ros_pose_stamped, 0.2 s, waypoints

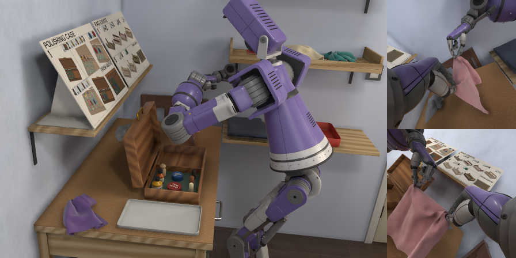R 506 -190 222, 34 46 -82, 48 67 57, 0, tips 16 41 123, 18 55 124, 7 45 62, -10 43 56. L 442 -39 222, 17 -20 -96, -64 72 -26, 0, tips 16 -40 123, 19 -54 124, 6 -45 63, -10 -43 56. Base. Camera -390 1459 826, 44 -81 -39, -87 -50 5
right_pose: {position: {x: 0.5062, y: -0.1900, z: 0.2219}, orientation: {x: 0.293, y: 0.908, z: 0.286, w: 0.094}}
right_gripper: {position: 0.0000}
right_thumb: {thumb_x: 0.0164, thumb_y: 0.0407, thumb_z: 0.1231}
right_index: {index_x: 0.0178, index_y: 0.0548, index_z: 0.1242}
right_middle: {middle_x: 0.0067, middle_y: 0.0449, middle_z: 0.0625}
right_ring: {ring_x: -0.0102, ring_y: 0.0431, ring_z: 0.0555}
left_pose: {position: {x: 0.4417, y: -0.0387, z: 0.2222}, orientation: {x: -0.352, y: 0.927, z: -0.124, w: 0.047}}
left_gripper: {position: 0.0000}
left_thumb: {thumb_x: 0.0156, thumb_y: -0.0404, thumb_z: 0.1229}
left_index: {index_x: 0.0192, index_y: -0.0540, index_z: 0.1244}
left_middle: {middle_x: 0.0064, middle_y: -0.0448, middle_z: 0.0629}
left_ring: {ring_x: -0.0100, ring_y: -0.0428, ring_z: 0.0558}
base: {forward: 0.0000, left: 0.0000, turn_left: 0.000}

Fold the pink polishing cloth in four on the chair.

right_pose: {position: {x: 0.5063, y: -0.1901, z: 0.2219}, orientation: {x: 0.293, y: 0.908, z: 0.285, w: 0.094}}
right_thumb: {thumb_x: 0.0177, thumb_y: 0.0556, thumb_z: 0.1166}
right_index: {index_x: 0.0193, index_y: 0.0401, index_z: 0.1179}
right_middle: {middle_x: 0.0066, middle_y: 0.0450, middle_z: 0.0625}
right_ring: {ring_x: -0.0102, ring_y: 0.0432, ring_z: 0.0555}
left_pose: {position: {x: 0.4416, y: -0.0386, z: 0.2223}, orientation: {x: -0.352, y: 0.927, z: -0.124, w: 0.047}}
left_thumb: {thumb_x: 0.0175, thumb_y: -0.0554, thumb_z: 0.1170}
left_index: {index_x: 0.0196, index_y: -0.0381, index_z: 0.1171}
left_middle: {middle_x: 0.0063, middle_y: -0.0440, middle_z: 0.0635}
left_ring: {ring_x: -0.0099, ring_y: -0.0419, ring_z: 0.0564}
base: {forward: -0.0001, left: -0.0001, turn_left: 0.000}
